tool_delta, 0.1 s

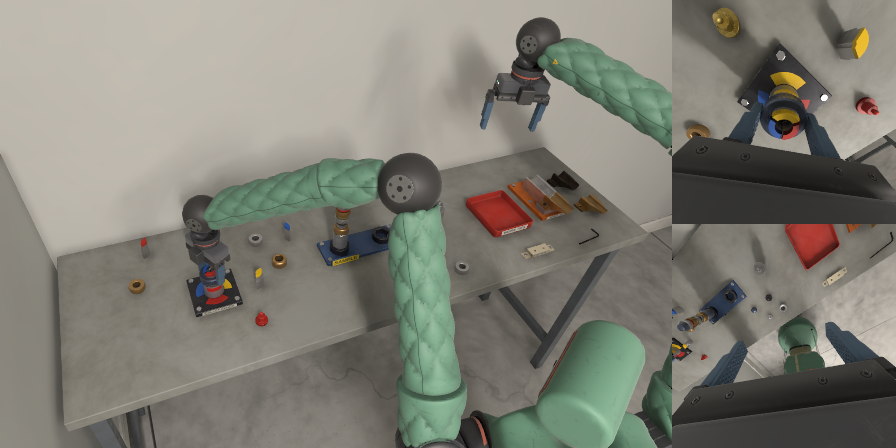R 457 621 1036, 0 100 0, 100 0 3, 110. L -257 996 846, 0 100 0, 78 0 -63, 59. Base. Camera 1078, 5 69 73, 100 -7 0

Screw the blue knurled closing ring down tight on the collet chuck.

R500500500 L499500498500501559490 B500500500
